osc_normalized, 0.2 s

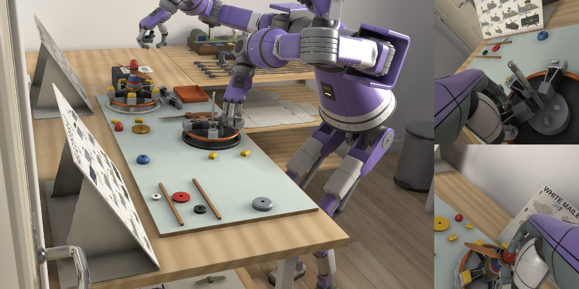R 520 -372 214, 0 1 -100, 98 -18 0, 12, tips 17 28 107, 18 66 108, 7 44 74, -10 40 66. L 471 -7 76, 0 -1 -100, -80 -60 0, 20, tips 14 -28 124, 24 -63 126, 6 -64 125, -10 -42 56. Base. Camera 1420 1081 675, -58 -70 -43, -79 62 6

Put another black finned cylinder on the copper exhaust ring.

[0.000, 0.000, 0.000, 0.000, 0.000, 0.000, 0.75, 0.000, 0.000, 0.000, 0.000, 0.000, 0.000, 0.000, 0.000, 0.000, 0.000, 0.000, 0.000, 0.008, -0.011, -0.010, 0.006, -0.009, 0.022, 0.89, 0.000, 0.000, 0.000, 0.000, 0.000, 0.000, 0.000, 0.000, 0.000, 0.000, 0.000, 0.000, 0.000, 0.000, 0.000]
